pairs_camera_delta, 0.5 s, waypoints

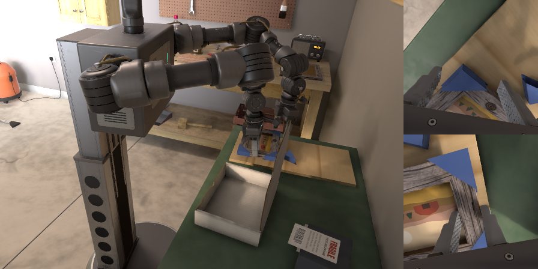R 209 61 1124, 12 88 45, -30 47 -83, 30. L 334 -16 1240, -10 87 49, 25 50 -83, 82. Base. Camera 1525, 4 -86 -50

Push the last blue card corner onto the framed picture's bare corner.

R: position x=+0 y=+0 z=+0 rotation rx=+0.1 ry=+0.1 rz=-0.3 grip=-30 | L: position x=+14 y=+19 z=-88 rotation rx=+0.1 ry=+8.0 rz=+2.0 grip=-1 | base forward=+0 left=+0 turn_left=+0.0
